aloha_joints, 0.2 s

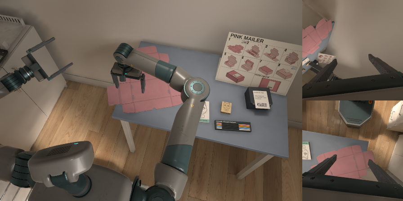R joints 97 11 -85 89 -84 97 -101, 595 34 208, 0 0 -100, 0 100 0, 128. L joints 26 91 -27 123 40 2 8, 618 370 370, 83 -56 1, 41 61 68, 128. Torso joints 617. Base. Camera -22 -260 1207, 49 15 -86, 24 -97 -3
[0.455, 1.581, -0.465, 2.147, 0.691, 0.036, 0.133, 1.00, 1.688, 0.191, -1.476, 1.550, -1.458, 1.689, -1.770, 1.00, 0.617, 0.000, 0.000, 0.000]

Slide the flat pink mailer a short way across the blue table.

[0.614, 1.498, -0.596, 2.108, 0.330, 0.186, 0.131, 1.00, 1.688, 0.191, -1.476, 1.550, -1.458, 1.689, -1.770, 1.00, 0.617, 0.000, 0.000, 0.000]
